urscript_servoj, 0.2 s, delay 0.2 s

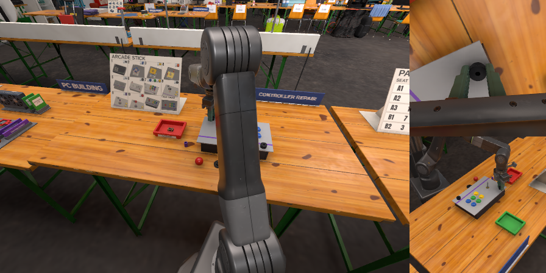R joints -40 41 67 0 72 -47, 541 316 75, 0 0 -100, 100 -6 0, 24. Torso joints 380. Base. Camera -93 40 569, 67 33 -67, 45 -90 0
servoj([-0.6928, 0.7110, 1.1726, 0.0029, 1.2569, -0.8191])
rq_move(198)
set_torso([0.380])
set_base([0.000, 0.000, 0.0000])

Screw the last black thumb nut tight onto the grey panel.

servoj([-0.6922, 0.7082, 1.1780, 0.0027, 1.2530, 0.0704])
rq_move(220)
set_base([0.000, 0.000, 0.0001])
